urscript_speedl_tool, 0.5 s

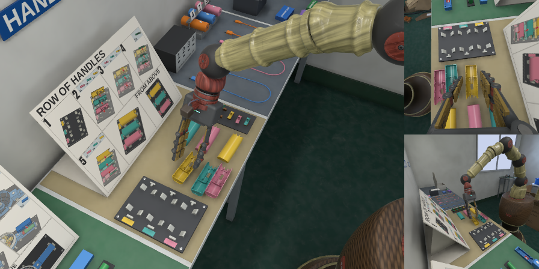R -21 806 556, -24 90 -37, -85 -1 53, 46. Camera 864, 2 79 62, 100 -2 0

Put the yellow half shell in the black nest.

speedl(in_tool([-0.016, -0.002, 0.046, 0.01, -0.01, 0.01]), a=5)
rq_move(166)
